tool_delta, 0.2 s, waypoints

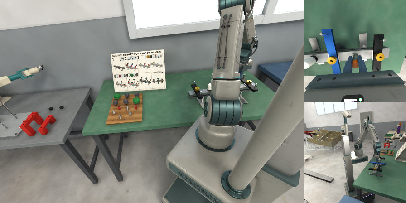R 491 509 790, 1 100 0, 99 -1 10, 17. Base. Camera 1451, -6 63 77, 100 9 0

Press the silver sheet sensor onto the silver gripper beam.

R495500502500500500484 B500500500
